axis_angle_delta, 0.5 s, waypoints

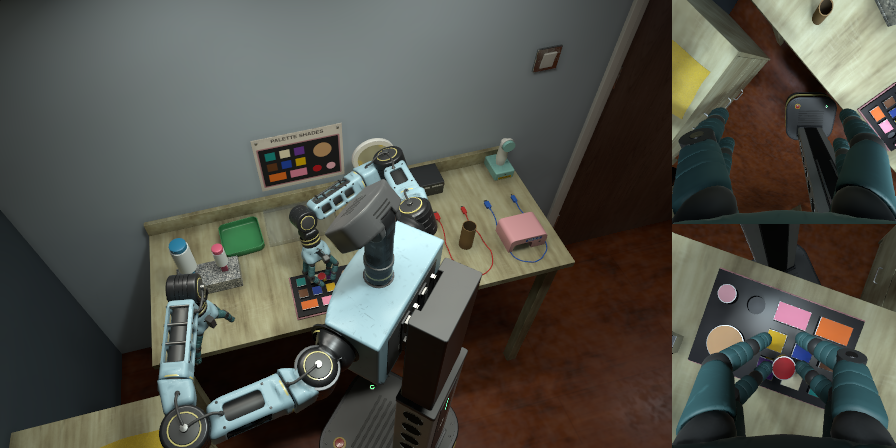R 319 -143 69, -35 16 -92, 42 91 0, 23, tips 19 -20 131, 19 20 131, -19 20 132, -19 -21 131. L 407 241 248, 0 0 -100, 0 -100 0, 112, tips 19 66 131, 19 -66 131, -19 -66 131, -19 66 131. Base. Camera -246 570 1440, 36 -52 -78, -85 -52 -5

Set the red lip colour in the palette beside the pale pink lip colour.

right position: -9.6 -0.6 -1.5; rotation: 0.02 0.10 1.00 9.4; gripper: 2.4; thumb: 0.0 0.0 0.0; index: 0.0 0.0 0.0; middle: 0.0 -0.3 -0.1; ring: 0.0 0.4 -0.1
left position: 0.0 0.0 0.0; rotation: 0.58 -0.81 -0.04 0.1
base: 0.0 0.0 0.0
